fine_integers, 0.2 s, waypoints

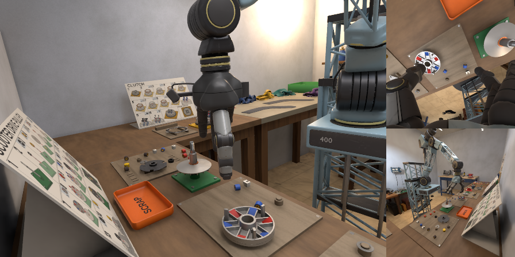R 598 -133 132, 0 0 -100, -66 -75 0, 117, tips 0 -72 176, 30 125 157, 0 69 179, -30 125 157. Base. Camera 950 187 321, -64 -73 -26, -73 67 -9
59755,-13258,13233,29356,-11130,13,11715,0,-7156,17603,3034,12484,15666,0,6889,17851,-3034,12455,15716,0,0,0

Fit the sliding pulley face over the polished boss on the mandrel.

60733,-10503,12582,29393,-11119,30,11797,0,-7173,17616,3034,12509,15651,0,6872,17840,-3034,12404,15765,4,0,-3
